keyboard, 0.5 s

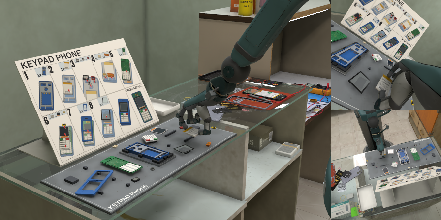R 77 494 1196, -7 99 -8, -70 0 71, 28, tips 17 18 107, 16 77 108, 6 44 65. Camera 534, 0 33 94, 100 1 0

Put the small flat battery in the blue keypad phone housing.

> a82 f2 s56 q10 x14
